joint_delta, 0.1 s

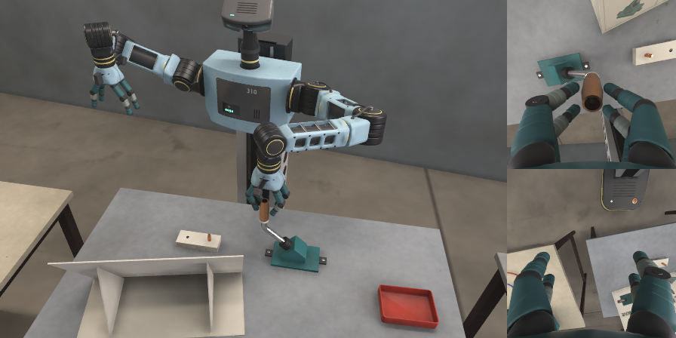R joints 152 70 -116 107 -60 115 129, 363 -333 327, 0 0 -100, 0 100 0, 112, tips 19 -66 131, 19 66 131, -19 66 131, -19 -66 131. L joints 108 50 -95 99 -77 97 -41, 477 215 187, 0 0 -100, -2 -100 0, 32, tips 18 24 131, 19 -24 132, -19 -25 131, -19 25 131. Torso joints 670. Base. Camera 1244 455 972, -73 -27 -63, -35 94 1

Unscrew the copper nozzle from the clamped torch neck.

Rt500500500i500500500m500500500r500500500 L485510516489488512101499t500501501i500501500m500501500r500499500 B500500500
